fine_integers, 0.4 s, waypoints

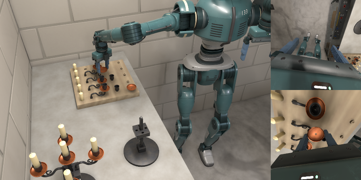R -9 -647 964, 2 -5 -100, -66 75 -5, 54. L 417 -4 1257, 0 0 -100, 0 -100 0, 110. Base. Camera 1214 -563 1780, -77 7 -63, 10 99 -2
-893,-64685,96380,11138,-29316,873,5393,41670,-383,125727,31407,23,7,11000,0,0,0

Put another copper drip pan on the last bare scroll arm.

139,-66666,96056,11121,-29319,902,4396,41667,-369,125727,31408,24,7,11000,-2,-2,-1
